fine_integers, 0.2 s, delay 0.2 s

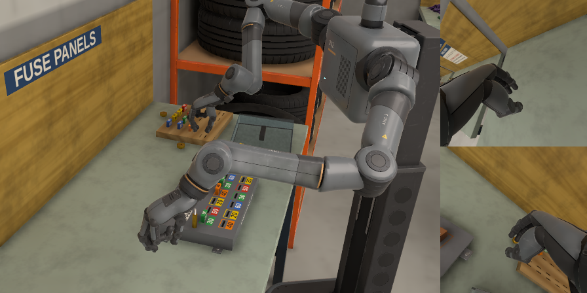R 488 -212 126, 3 0 -100, 91 -42 2, 23, tips 17 27 123, 25 66 125, 6 66 124, -13 40 67. L 668 437 169, -1 1 -100, -98 -17 1, 30, tips 17 -24 124, 26 -70 125, 6 -70 124, -13 -40 67. Base. Camera 739 1327 872, -18 -87 -46, -98 18 5
48813,-21221,12585,26354,16793,312,2314,1675,2667,12320,2527,6639,12504,560,6622,12403,-1308,3994,6653,66799,43662,16891,-24045,20164,271,3024,1688,-2350,12356,2566,-7040,12472,560,-7008,12425,-1311,-4034,6662,0,0,0

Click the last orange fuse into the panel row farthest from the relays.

49244,-31609,12008,26649,16464,219,2310,1687,2677,12321,2529,6631,12506,560,6630,12400,-1321,3993,6664,66749,43668,16797,-24047,20166,277,3065,1695,-2317,12362,2542,-7062,12475,560,-7027,12431,-1313,-4034,6673,-1,0,-3
